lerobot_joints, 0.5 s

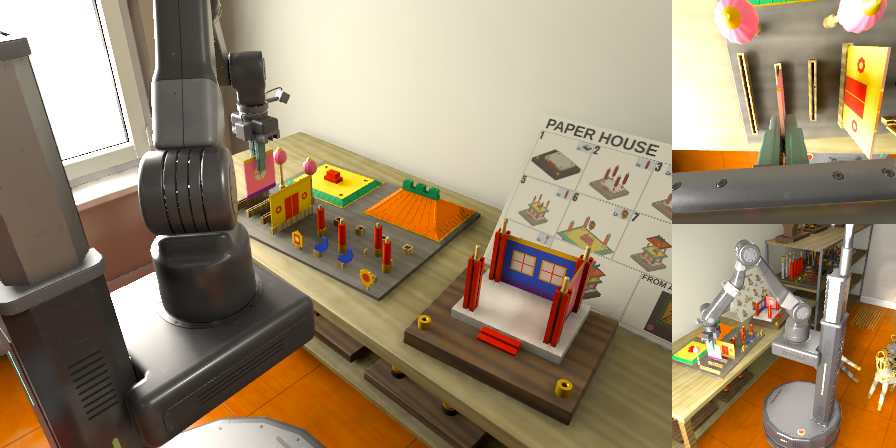R joints -50 46 91 0 43 46, 421 330 133, 0 0 -100, 7 -100 0, 3. Torso joints 416. Base. Camera -261 -605 651, 61 61 -52, 70 -72 -2
{"j1.pos": -50.0, "j2.pos": 45.6, "j3.pos": 91.0, "j4.pos": -0.1, "j5.pos": 43.3, "j6.pos": 46.0, "grip.pos": 2, "t1.pos": 416.3, "forward.pos": 0.0, "left.pos": 0.0, "turn_left.pos": 0.0}

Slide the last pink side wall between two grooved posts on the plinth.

{"j1.pos": -41.6, "j2.pos": 32.2, "j3.pos": 97.5, "j4.pos": -0.1, "j5.pos": 50.5, "j6.pos": 37.6, "grip.pos": 0, "t1.pos": 416.2, "forward.pos": 0.0, "left.pos": 0.0, "turn_left.pos": 0.0}
